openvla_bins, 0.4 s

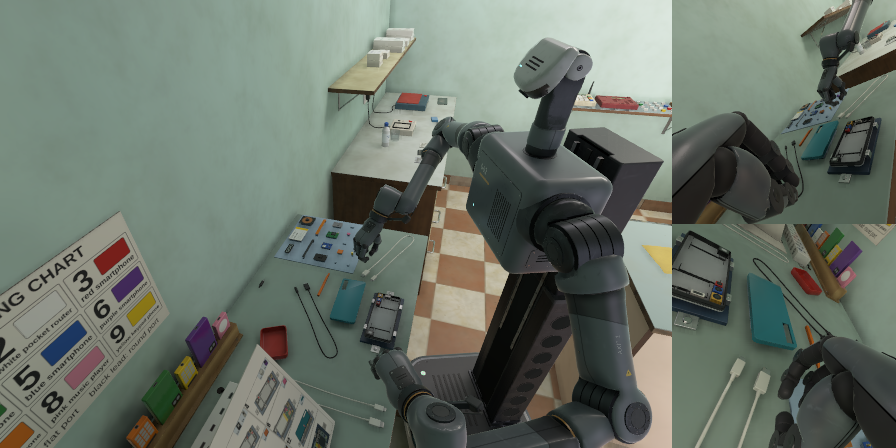R 112 117 1222, 3 80 60, -76 41 -51, 3, tips 17 32 107, 25 61 109, 6 44 75, -13 40 66. L 118 317 749, -8 47 88, 40 82 -40, 0, tips 16 -41 123, 24 -52 125, 6 -51 124, -13 -52 121. Base. Camera 1687, -3 -80 -60

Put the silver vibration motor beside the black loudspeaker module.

112 94 176 128 153 149 10 128 128 128 128 128 128 128 128 128 128 128 128 128 128 128 128 128 128 0 128 128 128 128 128 128 128 128 128 128 128 128 128 128 128
